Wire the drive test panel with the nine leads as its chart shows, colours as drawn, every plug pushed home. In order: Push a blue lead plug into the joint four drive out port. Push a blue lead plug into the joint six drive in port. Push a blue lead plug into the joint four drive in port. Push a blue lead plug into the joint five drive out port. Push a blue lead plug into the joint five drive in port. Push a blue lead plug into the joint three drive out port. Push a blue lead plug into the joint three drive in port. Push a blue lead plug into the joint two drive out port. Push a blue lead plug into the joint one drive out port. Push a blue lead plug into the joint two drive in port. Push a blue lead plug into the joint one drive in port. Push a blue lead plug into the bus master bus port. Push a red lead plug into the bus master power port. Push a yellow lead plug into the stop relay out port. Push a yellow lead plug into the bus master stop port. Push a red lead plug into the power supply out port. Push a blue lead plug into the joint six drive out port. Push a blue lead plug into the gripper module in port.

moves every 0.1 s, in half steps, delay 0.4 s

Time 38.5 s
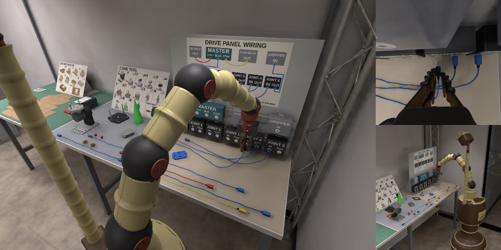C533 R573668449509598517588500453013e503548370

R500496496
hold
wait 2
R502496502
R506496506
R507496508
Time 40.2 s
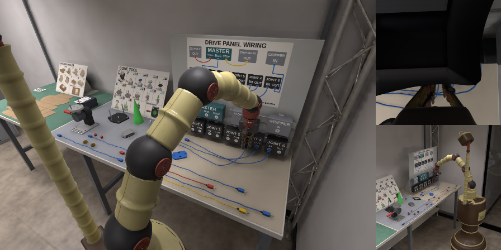C533 R576668454508598516589500454013e506552374

R500496496
R498496494502502498500
hold
hold
R498494496500500500511
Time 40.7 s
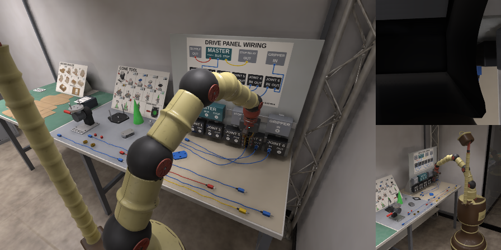C533 R576668455508598516589500454013e507553375

hold
hold
hold
hold
hold
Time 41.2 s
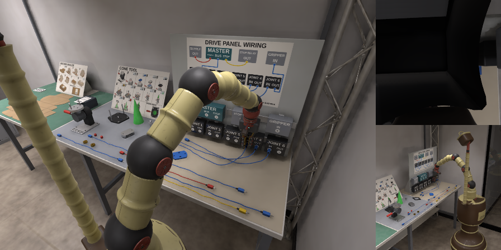C533 R576668455509598517589500454013e506552374

R500498496
R497486490
R487474479
R468462468
R448462463502498500500
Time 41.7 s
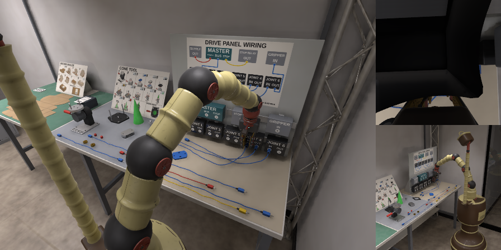C533 R576667455509598517589500453024e506552374

R424474467500490500500
R407490474500480500500
R398502491498466498500
R397504507500454498500
R398504521500446500500
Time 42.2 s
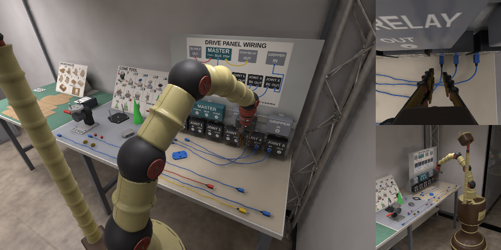C533 R568661448509598518589500455024e500545368

R402504532500442500500
R405502540500442500500
R405504544500442500500
R407504548500442498500
R408504552500442498500
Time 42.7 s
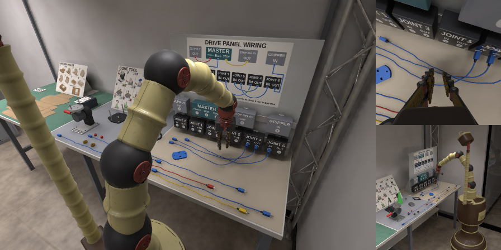C533 R541662450504598520600498491024e487538363

R412502556500442500500
R418502561502442500500
R427504569502444500500
R439504578502450500500
R455506581502462500500
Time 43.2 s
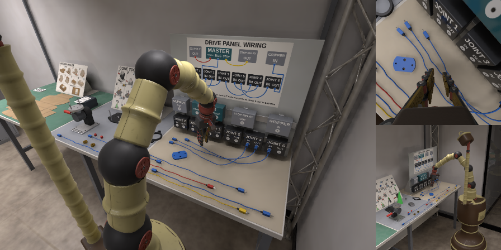C533 R516663463496598519590496543024e480539368

R467510576502474500500
R480520557
R490528537
R497528518
R500522504502500500500
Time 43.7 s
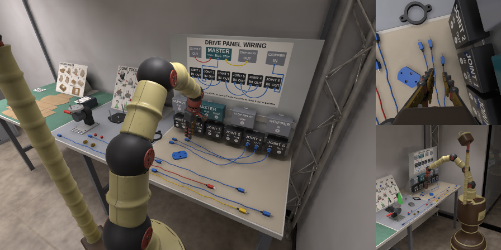C533 R499666483489598515563495577024e478546382

R500510498
hold
hold
hold
R502508496
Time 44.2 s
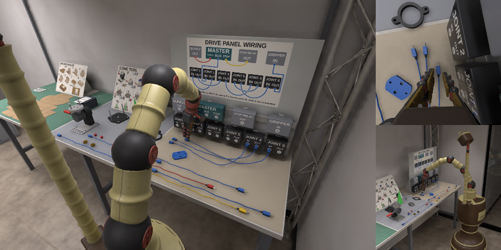C533 R497673490488598515561495579024e478553391

R502520496
R502528496
R502526496
R502522496
R502514498
R500506498
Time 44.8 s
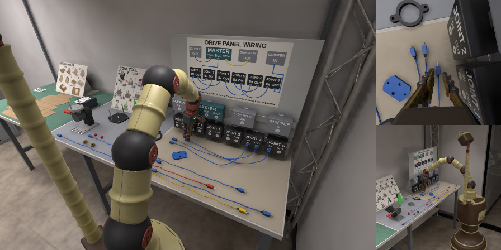C533 R497676490488598516561495579024e479554392

hold
hold
R500496498502500500476
Re505502514
hold
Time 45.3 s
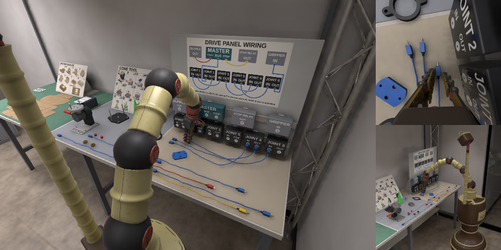C533 R498681490488598515561495579024e479557394

hold
hold
hold
hold
hold
